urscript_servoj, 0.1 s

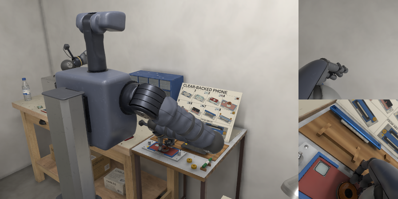R joints 45 30 -87 118 10 -89 88, 416 -50 15, 0 0 -100, 100 -1 0, 23, tips 17 20 106, 16 73 108, 6 44 67, -10 42 59, -22 40 54. L joints 32 19 53 134 62 -85 72, 434 406 526, 71 -68 17, -67 -73 -14, 96, tips 15 12 123, 21 -106 124, 4 -106 125, -13 -107 122, -28 -104 102. Torso joints 807. Base. Camera -552 -718 701, 74 59 -32, 61 -79 -4
servoj([0.7896, 0.5270, -1.5167, 2.0674, 0.1731, -1.5524, 1.5318]) # right
rq_move(193) # right
set_thumb([0.017, 0.020, 0.106]) # right
set_index([0.016, 0.073, 0.108]) # right
set_middle([0.006, 0.044, 0.067]) # right
set_ring([-0.010, 0.042, 0.059]) # right
set_little([-0.022, 0.040, 0.054]) # right
servoj([0.5671, 0.3350, 0.9322, 2.3353, 1.0777, -1.4845, 1.2507]) # left
rq_move(0) # left
set_thumb([0.015, 0.012, 0.123]) # left
set_index([0.021, -0.106, 0.124]) # left
set_middle([0.004, -0.106, 0.125]) # left
set_ring([-0.013, -0.107, 0.122]) # left
set_little([-0.028, -0.104, 0.102]) # left
set_torso([0.807])
set_base([0.000, 0.000, 0.0000])

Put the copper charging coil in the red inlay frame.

servoj([0.7864, 0.5249, -1.5181, 2.0567, 0.1698, -1.5431, 1.5307]) # right
rq_move(204) # right
set_thumb([0.016, 0.022, 0.105]) # right
set_index([0.018, 0.069, 0.106]) # right
set_ring([-0.010, 0.041, 0.060]) # right
set_little([-0.021, 0.040, 0.054]) # right
